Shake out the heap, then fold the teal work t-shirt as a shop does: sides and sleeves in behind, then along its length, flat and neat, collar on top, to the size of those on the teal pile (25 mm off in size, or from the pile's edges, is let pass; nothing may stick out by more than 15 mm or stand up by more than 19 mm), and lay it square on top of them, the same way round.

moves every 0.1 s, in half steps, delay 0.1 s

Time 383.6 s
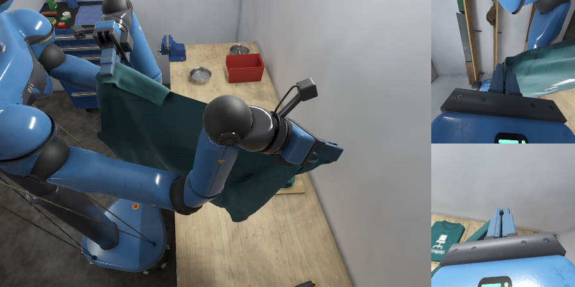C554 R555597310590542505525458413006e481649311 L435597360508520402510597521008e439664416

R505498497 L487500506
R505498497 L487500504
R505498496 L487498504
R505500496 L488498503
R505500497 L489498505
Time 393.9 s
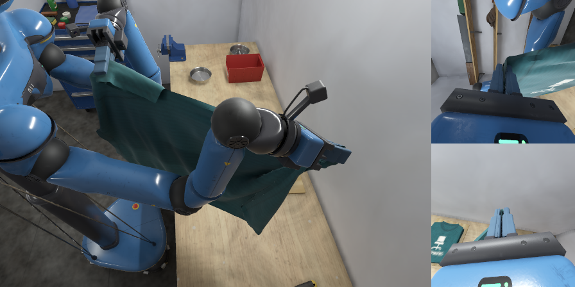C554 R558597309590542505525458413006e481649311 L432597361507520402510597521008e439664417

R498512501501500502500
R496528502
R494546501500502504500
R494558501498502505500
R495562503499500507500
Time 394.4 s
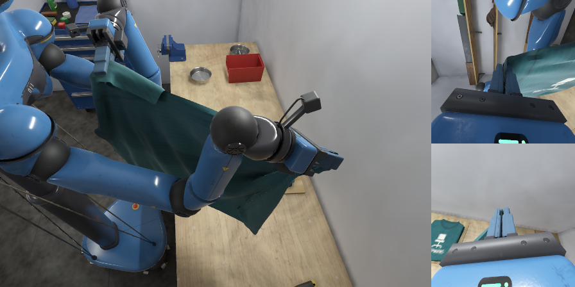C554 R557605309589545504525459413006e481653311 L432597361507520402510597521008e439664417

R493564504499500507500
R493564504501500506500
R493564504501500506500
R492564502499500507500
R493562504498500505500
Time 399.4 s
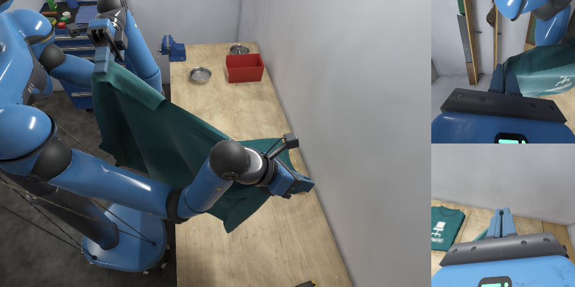C554 R554633311585553504529461413006e473675313 L432597361507520402510597521008e439664417

hold
hold
hold
hold
hold
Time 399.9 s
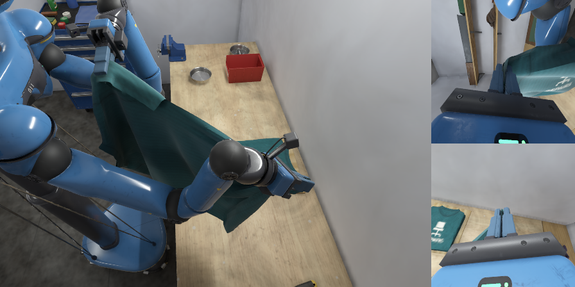C554 R554633311585553504529461413006e473675313 L432597361507520402510597521008e439664417

hold
hold
hold
B502499503
B507495513
B513490525
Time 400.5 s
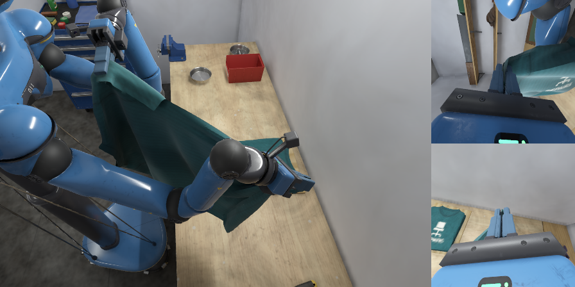C554 R555632312585553505530461413006e474675314 L432597361508520402510597521008e440664417

B516488530
B514490525
B507495513
L494498501500500500500 B502499504
B500500502
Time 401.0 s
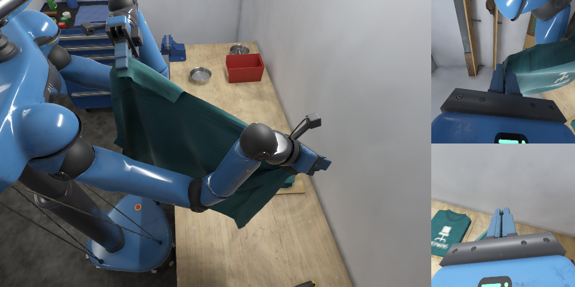C554 R569634326583554511537461416006e486675322 L444598366516520403507597522008e443664422

B501499503
B501498505
B503497506
B504497507
B506496508
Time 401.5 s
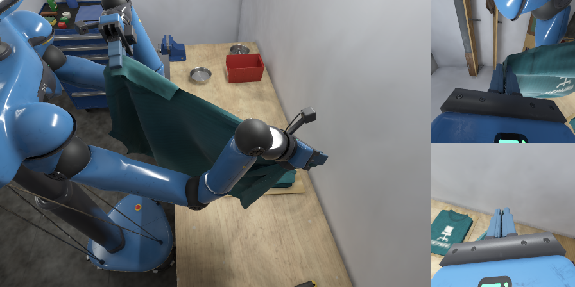C554 R567632329584553513538460416006e487675323 L440597367518520404508597522008e443664423

B506496510
B506496511
B505496512
B506495513
B507495514
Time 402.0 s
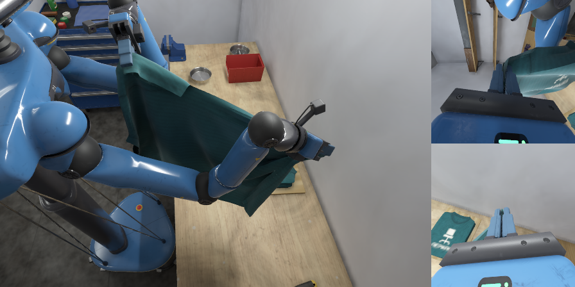C554 R573632337583553517541461418006e493675328 L445597370521520404506597522008e445664426

B508494514
B508494515
B508494515
B508494516
B508493516
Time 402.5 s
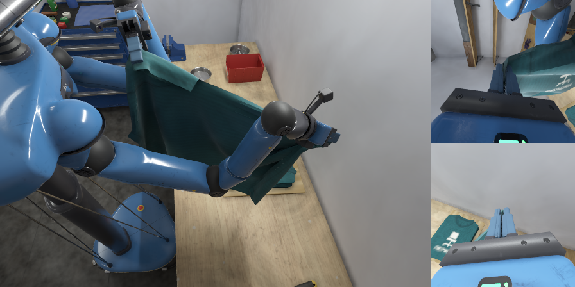C554 R581633348582553521546461420006e500675334 L451597373527520406505597522008e447664429

B508493516
B509494516
B509494516
B508494516
B508494516
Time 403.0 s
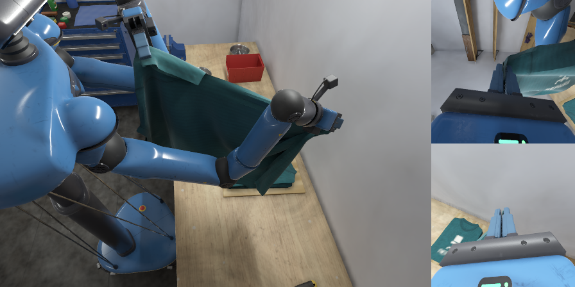C554 R587633361581553526551461423006e508675342 L456597378533520408504597523008e448664433

B508494515
B508494514
B507495514
B507495513
B506495512
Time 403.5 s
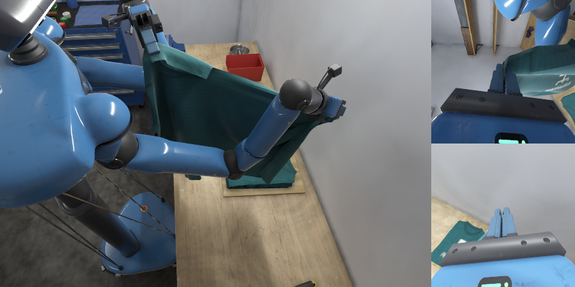C554 R593633374579553531556461427006e515675351 L461597382538520410502597523008e450664438

B505496511
B505496510
B505496508
B504497507
B503498506
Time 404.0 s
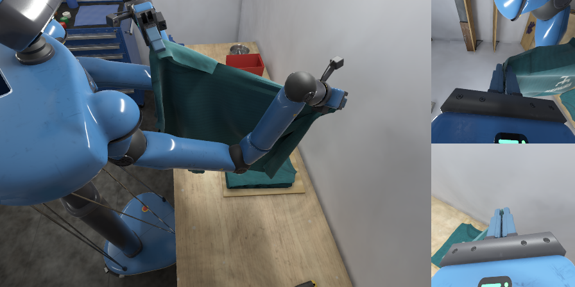C554 R596633381578553534558461429006e519675355 L464597385541520411501597523008e451664440

B502498505
B502499503
B501500502
hold
hold
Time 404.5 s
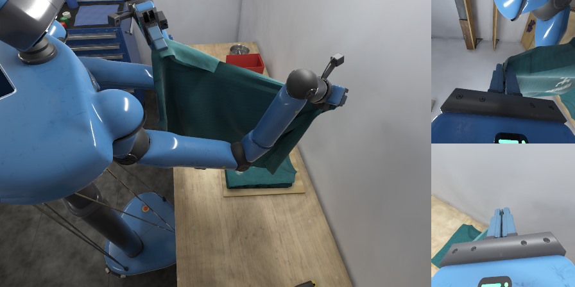C554 R597633384577553535559461429006e520675357 L464597386542520412501597523008e451664441

hold
hold
hold
hold
hold
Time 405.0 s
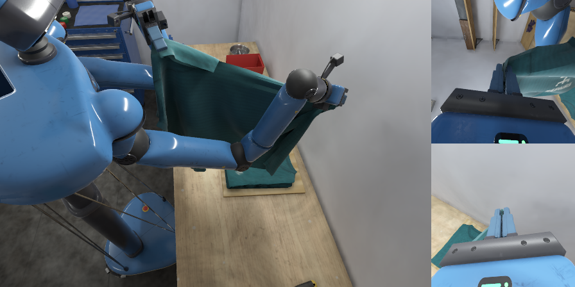C554 R596633384577553535559461429006e520675357 L464597386542520412501597523008e451664441

hold
R497498499
hold
hold
hold
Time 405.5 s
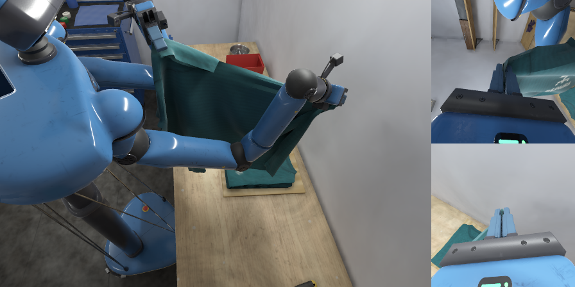C554 R596632384577553535559461429006e520675357 L464597386542520412501597523008e451664441

hold
hold
hold
hold
hold
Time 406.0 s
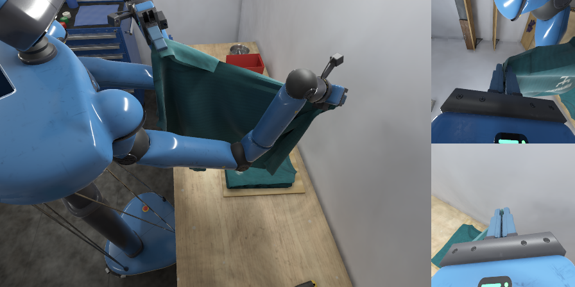C554 R596632384577553535559461429006e520675357 L464597386542520412501597523008e451664441

hold
hold
hold
hold
hold
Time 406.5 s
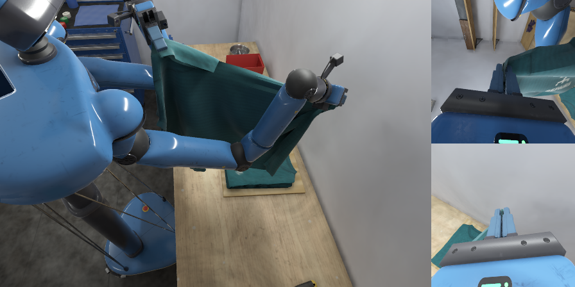C554 R596632384577553535559461429006e520675357 L464597386542520412501597523008e451664441

hold
hold
hold
hold
hold
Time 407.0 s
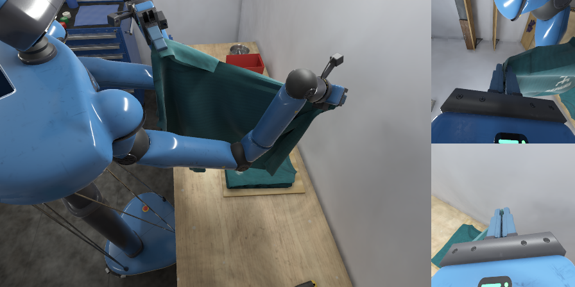C554 R596632384577553535559461429006e520675357 L464597386542520412501597523008e451664441

hold
hold
R503502512 L504502503
R509504527500498500500 L510506506500498500500
R515510544 L518510514501496502500
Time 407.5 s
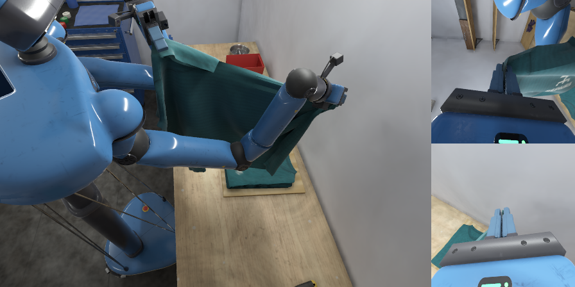C554 R597633385577553535559461430006e520675358 L465597387542520412501597523008e451664441

R520514555499496498500 L523514520503494501500
R521516561 L522516523502494499500
R521516561500496500500 L522518523502494499500
R519516557500496500500 L519518522503492501500
R516518555501496497500 L517518521
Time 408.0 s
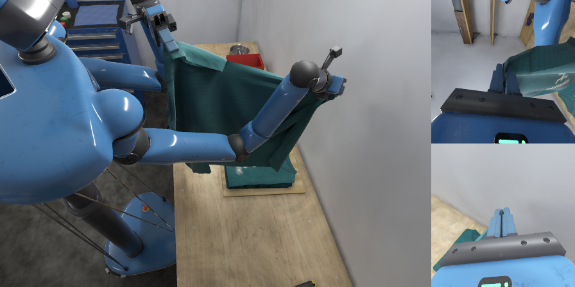C554 R602637401576554537562461432006e518674365 L471602392547522414499597525008e449668443

R513520554501496497500 L515520522500494500500
R512520552500496500500 L514524524500494500500
R508520552500496500500 L510524524503494501500
R503522552499496498500 L506524526503494501500
R500526551499496498500 L502524526502494499500
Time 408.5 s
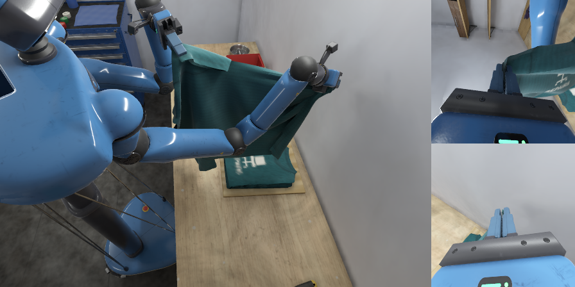C554 R605643416574553540564460434006e516674372 L475608398551524417497597526008e445674446

R497526548500494500500 L497526526502494499500
R492526548500494500500 L495526527
R493528546500494500500 L495528527503498501500
R494530547500494500500 L494530529503498501500
R495532545500494500500 L495532531502496499500
